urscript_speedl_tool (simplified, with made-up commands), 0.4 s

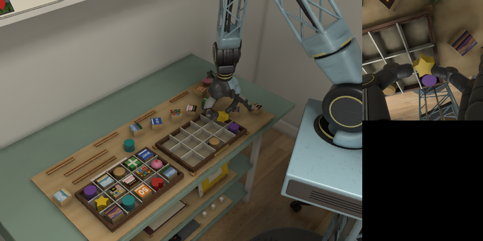R 177 914 1168, 4 100 3, 88 -5 47, 32, tips 0 -30 158, 30 115 165, 0 26 160, -30 115 165. Base. Camera 987, 1 63 78, 100 -2 0

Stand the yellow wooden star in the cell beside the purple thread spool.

speedl(in_tool([0.000, 0.000, 0.007, -0.02, 0.00, -0.01]), a=5)
rq_move(206)
set_thumb([0.000, 0.000, 0.000])
set_index([0.000, 0.007, -0.007])
set_middle([0.000, 0.000, 0.000])
set_ring([0.000, 0.000, 0.000])
set_base([0.000, 0.000, 0.000])
